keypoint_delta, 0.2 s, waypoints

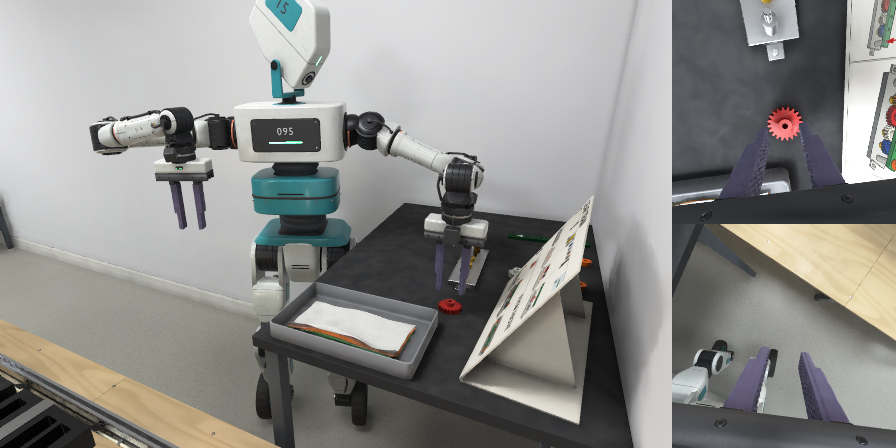R -381 356 983, -1 100 0, -100 -1 8, 40. L 255 475 838, 0 100 0, 88 0 -47, 40. Base. Camera 538, -1 35 94, 100 3 0

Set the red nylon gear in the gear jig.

R500500499501500501501500500 L500521501500501499500501498 B500500500
